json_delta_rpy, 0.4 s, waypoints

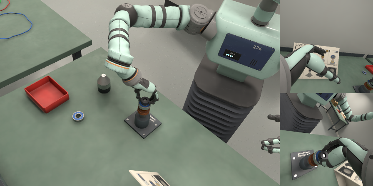R 485 -259 157, 0 0 -100, -34 94 0, 25, tips 13 20 104, 21 57 106, 5 58 105. L 563 96 348, 0 -84 -55, -100 5 -8, 81, tips 13 10 103, 18 -89 104, 3 -89 105. Base. Camera 993 -79 806, -61 -25 -75, -46 88 8

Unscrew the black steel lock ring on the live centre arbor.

{"right": {"position": {"x": 0.1, "y": 0.0, "z": -0.1}, "rotation": {"roll": 0.0, "pitch": 0.1, "yaw": -7.2}, "grip": 0.40, "thumb": {"thumb_x": 0.2, "thumb_y": -4.3, "thumb_z": 0.2}, "index": {"index_x": 0.2, "index_y": 3.5, "index_z": 0.0}, "middle": {"middle_x": 0.0, "middle_y": 3.4, "middle_z": -0.2}}, "left": {"position": {"x": -0.2, "y": -0.1, "z": 0.1}}, "base": {"forward": 0.0, "left": 0.1, "turn_left": 0.0}}
